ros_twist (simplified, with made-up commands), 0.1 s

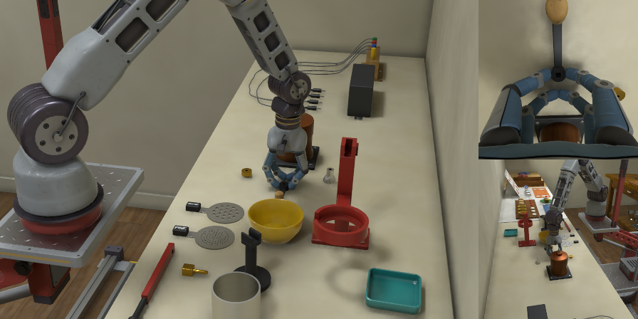R 675 365 835, 0 0 -100, -100 1 0, 18, tips 19 -17 145, 18 18 146, -18 6 142, -18 -6 142. Camera 855 -997 1619, -19 86 -47, 98 21 0

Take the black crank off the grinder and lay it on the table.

twist: {linear: {x: 0.000, y: 0.000, z: 0.000}, angular: {x: 0.00, y: 0.00, z: 0.00}}
gripper: {position: 0.018}
thumb: {thumb_x: 0.000, thumb_y: 0.000, thumb_z: 0.000}
index: {index_x: 0.000, index_y: 0.000, index_z: 0.000}
middle: {middle_x: 0.000, middle_y: 0.000, middle_z: 0.000}
ring: {ring_x: 0.000, ring_y: 0.000, ring_z: 0.000}
